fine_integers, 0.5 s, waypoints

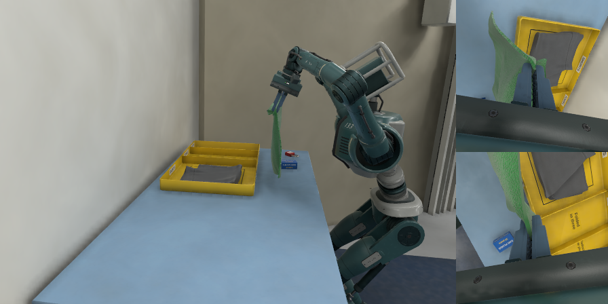R 406 -122 354, 34 20 -92, 94 -7 33, 3. L 414 142 354, 35 1 -94, 94 -1 35, 4. Base. Camera 389 1539 555, 14 -95 -26, -99 -15 2
40640,-12155,35427,21499,20752,5916,300,41354,14245,35444,20427,20145,3769,412,0,0,0

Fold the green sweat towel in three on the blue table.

40666,-12064,35421,21478,20743,5937,140,41345,14234,35471,20410,20162,3767,377,0,1240,0
